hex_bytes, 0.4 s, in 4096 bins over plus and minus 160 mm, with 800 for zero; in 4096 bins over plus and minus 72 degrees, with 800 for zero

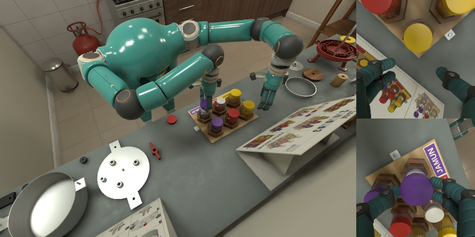R 90 545 458, -1 100 0, -8 0 100, 40, tips 0 -29 145, 12 28 147, -12 29 146. L 327 533 454, 2 100 -4, 32 3 95, 62, tips 0 40 145, 12 -38 146, -12 -39 147. Base. Camera 1464, -5 82 58, 100 6 0

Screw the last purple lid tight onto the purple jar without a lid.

8117FA8228028007FACC980080080080080080080080080080080080080080080082F800800800800800800800800800800800800
